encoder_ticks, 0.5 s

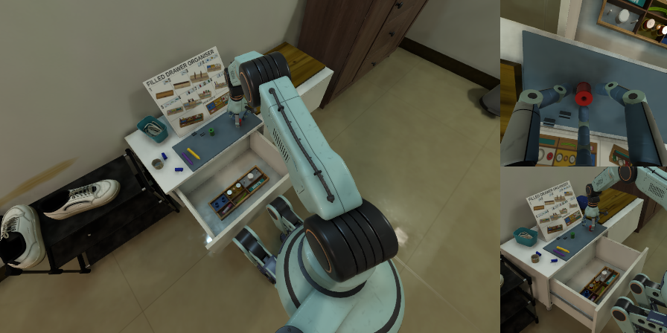R joints 21 60 58 7 50 -100, 597 -240 289, -1 0 -100, 26 97 0, 40, tips 0 -28 147, 24 14 146, -24 14 146. Torso joints 2. Base. Camera 72 167 1048, 34 -32 -89, -68 -73 0
2289,2730,2705,2124,2614,910,40,0,-28,147,24,14,146,-24,14,146,2,0,0,2048

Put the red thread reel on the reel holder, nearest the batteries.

2288,2733,2704,2124,2611,910,31,0,-23,147,20,12,146,-21,12,146,2,0,0,2048
